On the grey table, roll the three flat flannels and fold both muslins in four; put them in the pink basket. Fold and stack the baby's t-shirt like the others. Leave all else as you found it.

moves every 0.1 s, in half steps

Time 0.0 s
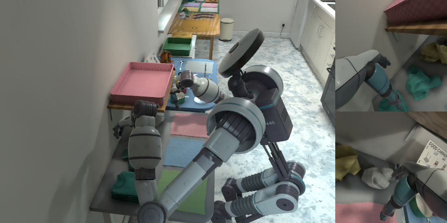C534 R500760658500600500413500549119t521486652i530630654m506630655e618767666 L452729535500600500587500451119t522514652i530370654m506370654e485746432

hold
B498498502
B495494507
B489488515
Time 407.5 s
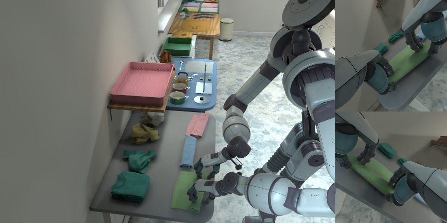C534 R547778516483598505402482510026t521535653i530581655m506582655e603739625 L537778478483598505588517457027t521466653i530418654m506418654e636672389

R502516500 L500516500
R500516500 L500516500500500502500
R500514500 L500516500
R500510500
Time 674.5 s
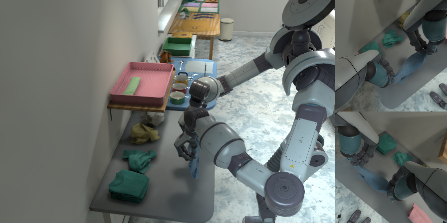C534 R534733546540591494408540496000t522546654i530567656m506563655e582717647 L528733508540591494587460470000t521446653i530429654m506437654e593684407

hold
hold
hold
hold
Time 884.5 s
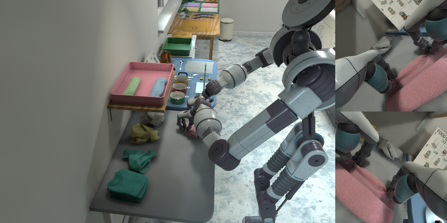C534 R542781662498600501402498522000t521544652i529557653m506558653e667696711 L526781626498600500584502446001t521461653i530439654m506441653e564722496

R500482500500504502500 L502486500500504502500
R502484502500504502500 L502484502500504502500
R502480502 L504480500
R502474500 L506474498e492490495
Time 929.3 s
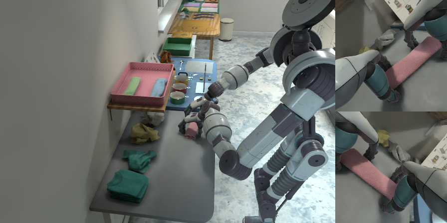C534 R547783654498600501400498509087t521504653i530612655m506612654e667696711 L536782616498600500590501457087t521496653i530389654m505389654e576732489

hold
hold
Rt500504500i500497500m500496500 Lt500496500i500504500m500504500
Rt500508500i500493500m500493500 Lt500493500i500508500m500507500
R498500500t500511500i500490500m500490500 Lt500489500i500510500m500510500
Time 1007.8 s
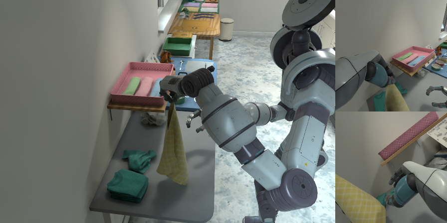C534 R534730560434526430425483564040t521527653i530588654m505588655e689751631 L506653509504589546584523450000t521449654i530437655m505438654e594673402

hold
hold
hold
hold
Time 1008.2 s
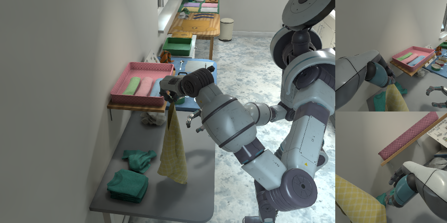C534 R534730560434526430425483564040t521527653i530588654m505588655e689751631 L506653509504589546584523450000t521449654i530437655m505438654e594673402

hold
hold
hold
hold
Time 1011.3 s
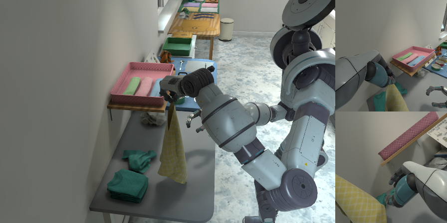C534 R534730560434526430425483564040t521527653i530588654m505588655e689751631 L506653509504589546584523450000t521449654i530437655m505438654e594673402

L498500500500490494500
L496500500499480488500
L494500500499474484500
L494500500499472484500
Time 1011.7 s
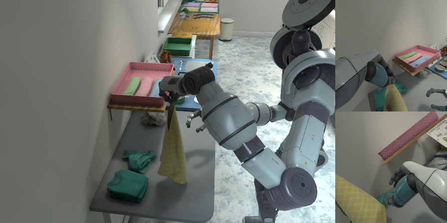C534 R534730560434526430425483564040t521527653i530588654m505588655e689751631 L506653509505589546590516460000t521449654i530437655m505438654e593671401

L494500498499472486500
L494500498497474486500
L494502498497474484500
L494500500499474484500
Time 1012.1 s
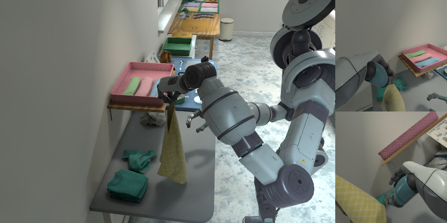C534 R534730560434526430425483564040t521527653i530588654m505588655e689751630 L504653509506589546597505478000t521449654i530437655m505438654e590669402

L494500500499474486500
L494500500497474486500
L494500500497474486500
L494500502499474484500
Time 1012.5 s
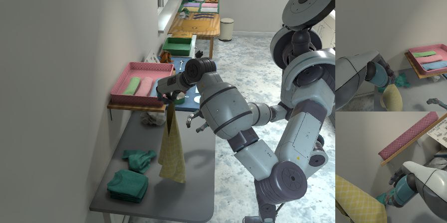C534 R534730560434526430425483564040t521527653i530588654m505588655e689751630 L503653509506588546600495496000t521449654i530437655m505438654e585667405

L494500500499474484500
L494500500499474484500
L494500500497474484500
L496500500497474484500
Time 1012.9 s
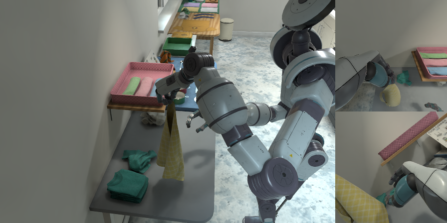C534 R534730560434526430425483564040t521527653i530588654m505588655e689751630 L502654509508588548598484515000t521449654i530437655m505438654e580667408

L494500500497474486500
L494500500497474486500
L494500500499474484500
L494500500499476484500e477476512
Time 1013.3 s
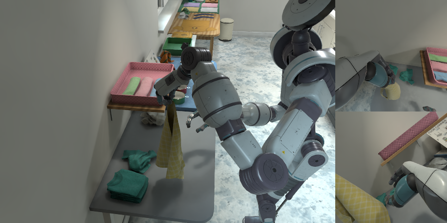C534 R534730560434526430425483564040t521527653i530588654m505588655e689751630 L501653509508587548591474533000t521449654i530437655m505438654e574666412

L494502500497476484500e482462503
L494498498497474484500e484454501
L496500500499474484500e484460503
L494500500499474486500e484460503
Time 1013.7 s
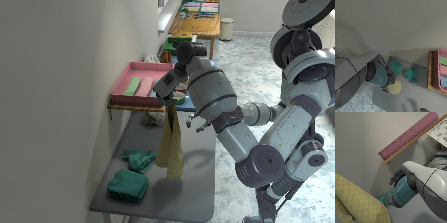C534 R534730560434526430425483564040t521527653i530588654m505588655e689751630 L500654509509587549580464548000t521449654i530437655m505438654e570658413

L494502500497474486500e484460505
L494500498497476486500e484462505
L496498500499484490500
hold
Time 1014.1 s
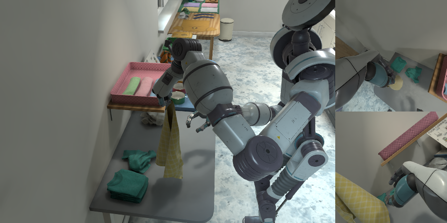C534 R534730560434527430425483564040t521527653i530588654m505588655e689751631 L499654509509587549568458561000t521449654i530437655m505438654e568651414

L500498500
hold
hold
hold
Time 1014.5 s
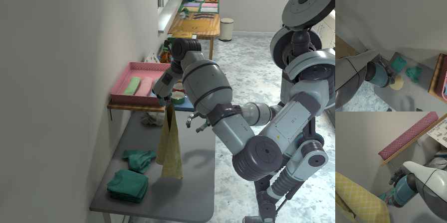C534 R534730560434526430425483564040t521527653i530588654m505588655e689751631 L499654509509586549567458561000t521449654i530437655m505438654e567651414

hold
hold
hold
hold
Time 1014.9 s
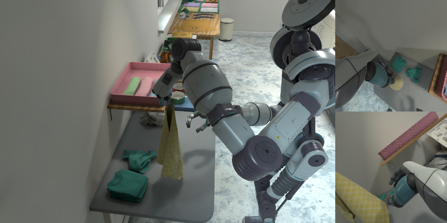C534 R534730560434526430425483564040t521527653i530588654m505588655e689751631 L499654509509586549567458561000t521449654i530437655m505438654e567651414

hold
hold
hold
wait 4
Re493498515
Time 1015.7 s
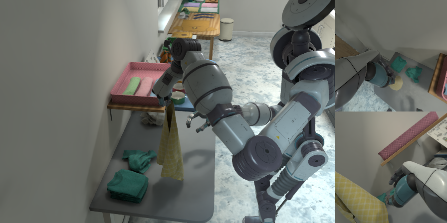C534 R534730560434526430425483564040t521527653i530588654m505588655e689751631 L499654509509586549567458561000t521449654i530437655m505438654e567651414

Re482494535
Re474492552
Re468492556
Re466490558
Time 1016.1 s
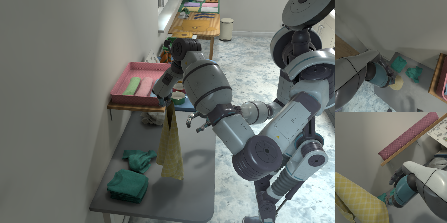C534 R534730560434527430425483564040t521527653i530588654m505588655e684750639 L499654509509586549567458561000t521449654i530437655m505438654e568651414

Re462488559
R498498500e460486559
Re458484559
Re456482559
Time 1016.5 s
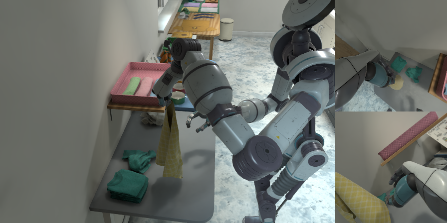C534 R534730560434526430425483564040t521527653i530588654m505588655e677747651 L499654509509586549567458561000t521449654i530437655m505438654e567651414

Re454480557
Re452478557
Re450476556
Re448474554
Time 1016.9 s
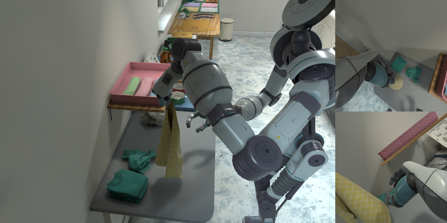C534 R534730560434526430425483564040t521527653i530588654m505588655e667743662 L499654509509586549567458561000t521449654i530437655m505438654e568651414

R500500500500500500500e447472552
Re447472548
Re445470546
Re445470544
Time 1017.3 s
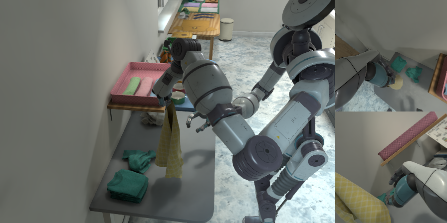C534 R534730560433526430426483565040t521527653i530588654m505588655e657737671 L499654509509587549567458561000t521449654i530437655m505438654e568651414

R498498500e445468542
Re444466538
Re444464536
Re444464534
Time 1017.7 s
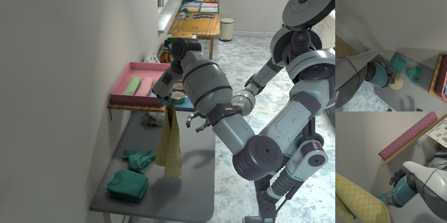C534 R534730560433526430426483564040t521527653i530588654m505588655e646731679 L499654509509587549567458561000t521449654i530437655m505438654e568651414

Re444466530
Re444464528
Rt500502500m500499500e446466524
R501500490498504500500t500504500i500497500m500496500e462490499 L500498504e500492500
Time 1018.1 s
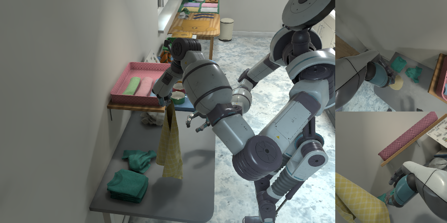C534 R534730560433526430426483565039t521528653i530588654m505588655e635724684 L499654509509586549567458561000t521449654i530437655m505438654e567651414

R506506476496512500500t500504499i500499500m500499500e484524465 L501500512e498488500
R509506463496516498500t500501500i500501500m500499500 L503498516e496484502
R509506461496518498500t500501500i500498500m500499500 L503500516e496484502
R507506461496518500500t500502500i500498500 L501500516e496484500
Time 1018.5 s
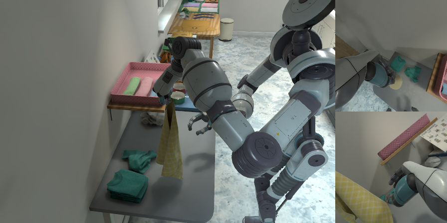C534 R535731553426524437433485573034t522531653i530586654m505585655e633730675 L499654512509587549567458561000t521449654i530437655m505438654e567648414

R507510461496518500500t499500500i500501500 L501502516e494484502
R506508464496518500500t499500500i500499500 L501500516e494484502
R506506464496518498500 L501498516e496484502
R507506463494518498500 L501498516e494488504
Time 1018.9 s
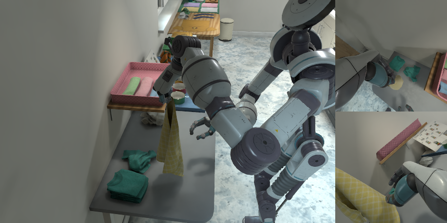C534 R536732547419523446443488581033t521532653i530585654m505585654e633740661 L499654515509587549567458561000t521449654i530437655m505438654e566645415

R507506461494516500500 L501500516
R507510463496516500500 L501502516
R504506464496518500500t501500500 L501500516e494490504
R500506464496518500500 L501498514e496482502
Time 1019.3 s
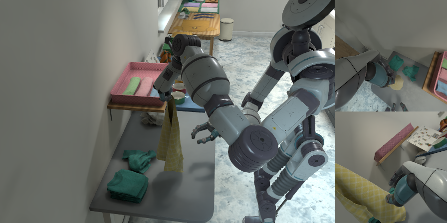C534 R537733539413521455453491588032t521532653i529584654m505585654e635747646 L499654518509587549567458561000t521449654i530437655m505438654e564644416

R496506464496518500500 L503500512e498480500
R492508466496518500500 L501500512e496488502
R490506469494518500500 L501500514
R488506469494516500500 L499498514
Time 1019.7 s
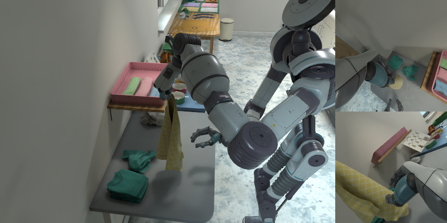C534 R535735533408519466464494593032t522532653i529584654m505585654e635751630 L500654521509586549567458561000t521449654i530437655m505438654e563641417

R490506469496516500500e493508430 L501500512
R488506467496518500500e489506429 L501500512
R488504467496518500500 L501500512
R490506467496516498500 L501502512
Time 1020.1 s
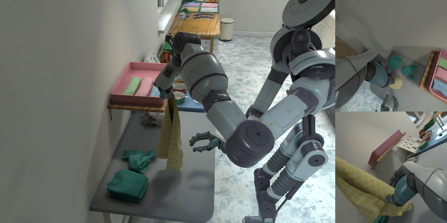C534 R533736527404518477476496597032t522532653i529584654m505585654e633752616 L500654523509587549567458561000t521449654i530437655m505438654e561641419

R490504469496516500500 L501500512
R488506469496518500500 L501498514
R488506469496518500500e476492438 L501500514
R492504476496512498500e471492462
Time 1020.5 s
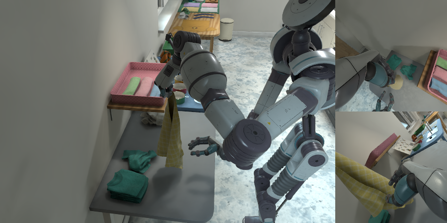C534 R530737521402517488488499599032t522532653i529584654m505585654e631752602 L500654526509587549567458561000t521449654i530437655m505438654e560641420

Re483494487 L498500502
hold
hold
hold
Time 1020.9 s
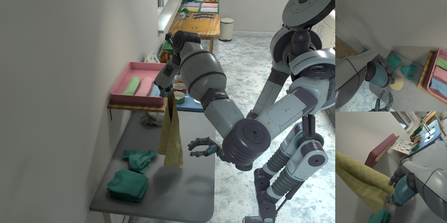C534 R530737521402517489488500599032t522532653i529584654m505585654e629751600 L500654526509587549567458561000t521449654i530437655m505438654e559641421

hold
hold
L500500498
hold
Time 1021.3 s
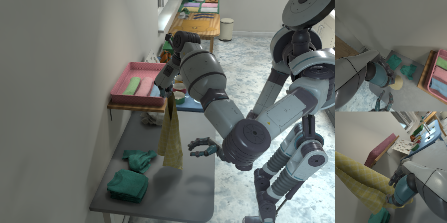C534 R530737521402518489488500599032t522532653i529584654m505585654e629751600 L500654526509586549567458561000t521449654i530437655m505438654e559641421

hold
hold
hold
hold
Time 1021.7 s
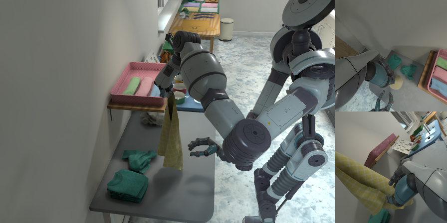C534 R530737521402517489488500599032t522532653i529584654m505585654e629751600 L500654526509586549567458561000t521449654i530437655m505438654e560641420

hold
hold
hold
hold
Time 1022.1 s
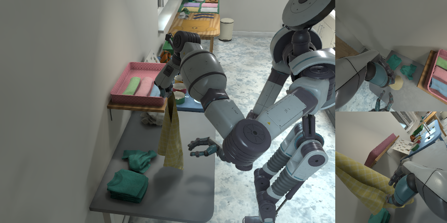C534 R530737521402517489488500599032t522532653i529584654m505585654e629751600 L500654526509586549567458561000t521449654i530437655m505438654e560641420

hold
hold
hold
hold
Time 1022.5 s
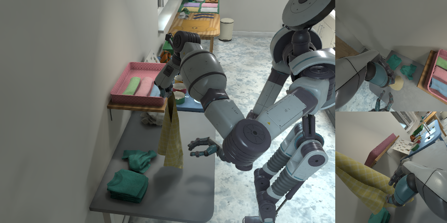C534 R530737521402517489488500599032t522532653i529584654m505585654e629751600 L500654526509586549567458561000t521449654i530437655m505438654e560641420

hold
hold
hold
hold
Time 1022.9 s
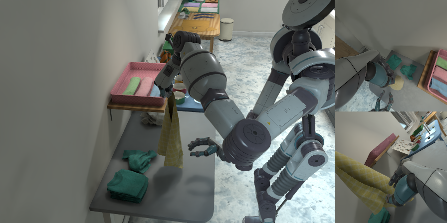C534 R530737521402517489488500599032t522532653i529584654m505585654e629751600 L500654526509586549567458561000t521449654i530437655m505438654e560641420

hold
hold
hold
hold
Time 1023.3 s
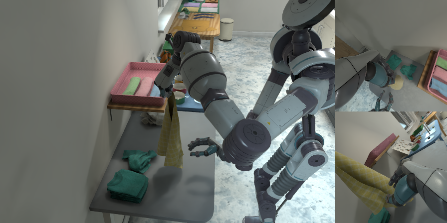C534 R530737521402517489488500599032t522532653i529584654m505585654e629751600 L500654526509586549567458561000t521449654i530437655m505438654e560641420

hold
hold
hold
hold
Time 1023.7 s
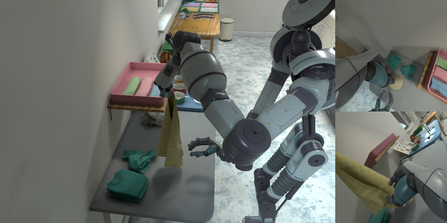C534 R530737521402517489488500599032t522532653i529584654m505585654e629751600 L500654526509586549567458561000t521449654i530437655m505438654e560641420

hold
hold
hold
hold
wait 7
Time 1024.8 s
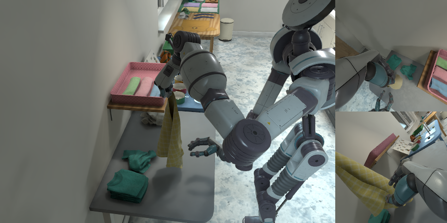C534 R530737521402517489488500599032t522532653i529584654m505585654e629751600 L500654526509586549567458561000t521449654i530437655m505438654e560641420

R496504498500496502500e508504503
R492510499500492502500e517506507
R490512501500490502500e521506511
R490510501500490502500e519504513
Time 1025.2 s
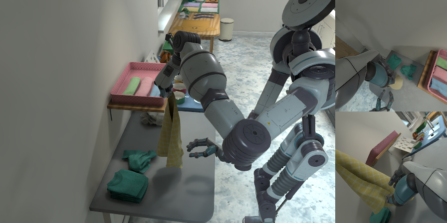C534 R528738520403516484483499599032t522532653i529584654m505585654e632752601 L500654526509586549567458561000t521449654i530437655m505438654e560641420

R492512501500490502500e511504517
R492514499498490504500
R490510497498490504500
R490508497500490502500
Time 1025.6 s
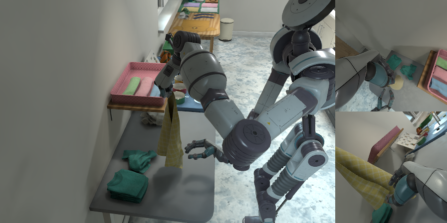C534 R527741520404514477477500597032t522532653i529584654m505585654e633752604 L500654526509586549567458561000t521449654i530437655m505438654e559641420

R492508497
R492506495
R489502491
R489502489
